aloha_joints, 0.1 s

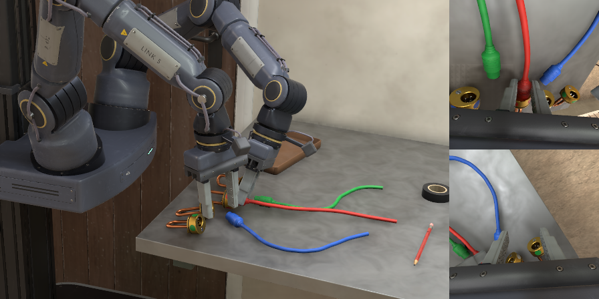R joints 18 22 5 100 -25 49 36, 466 -338 894, 12 2 -99, -58 -81 -9, 49. L joints -34 72 2 52 7 69 30, 479 -209 853, -26 -32 -91, -3 -94 34, 20. Torso joints 458. Camera 780 -1534 1527, -23 89 -39, 96 27 4
[-0.602, 1.258, 0.028, 0.907, 0.122, 1.202, 0.529, 0.19, 0.310, 0.377, 0.084, 1.751, -0.428, 0.860, 0.620, 0.45, 0.458]

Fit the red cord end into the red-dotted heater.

[-0.651, 1.316, -0.020, 0.804, 0.095, 1.321, 0.629, 0.00, 0.308, 0.376, 0.085, 1.750, -0.429, 0.862, 0.618, 0.45, 0.458]
